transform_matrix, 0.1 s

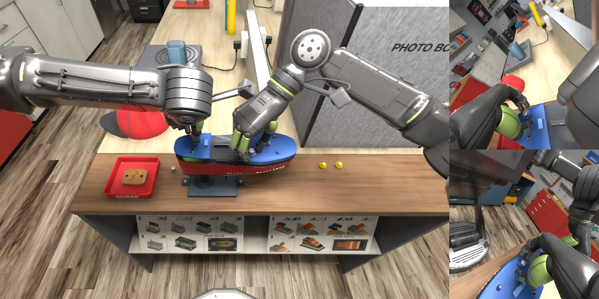R 415 -62 1006, -2 3 -100, -50 86 4, 24, tips 15 28 124, 24 66 125, 6 67 126, -10 40 66, -22 39 59. L 467 74 1005, 3 1 -100, -94 -34 -3, 24, tips 15 -27 124, 24 -66 125, 6 -66 125, -10 -41 65, -22 -39 60. Base. Head 0 50. Camera 100 0 1387, 64 0 -77, 0 -100 0
right matrix: -0.865 -0.501 -0.023 0.415 -0.502 0.864 0.034 -0.062 0.003 0.041 -0.999 1.006; gripper: 0.024; thumb: 0.015 0.028 0.124; index: 0.024 0.066 0.125; middle: 0.006 0.067 0.126; ring: -0.010 0.040 0.066; little: -0.022 0.039 0.059
left matrix: 0.344 -0.939 0.027 0.467 -0.939 -0.344 0.014 0.074 -0.003 -0.030 -1.000 1.005; gripper: 0.024; thumb: 0.015 -0.027 0.124; index: 0.024 -0.066 0.125; middle: 0.006 -0.066 0.125; ring: -0.010 -0.041 0.065; little: -0.022 -0.039 0.060
base: 0.000 0.000 0.000
head: -0.001 0.872

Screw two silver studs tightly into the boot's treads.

right matrix: -0.867 -0.498 -0.019 0.415 -0.498 0.866 0.028 -0.063 0.002 0.034 -0.999 1.003; gripper: 0.014; thumb: 0.014 0.032 0.125; index: 0.024 0.061 0.125; middle: 0.006 0.061 0.126; little: -0.021 0.039 0.059
left matrix: 0.336 -0.942 0.027 0.467 -0.942 -0.336 0.014 0.074 -0.004 -0.030 -1.000 1.005; gripper: 0.017; thumb: 0.015 -0.030 0.125; index: 0.024 -0.062 0.125; middle: 0.006 -0.061 0.125; ring: -0.010 -0.041 0.066; little: -0.021 -0.039 0.059
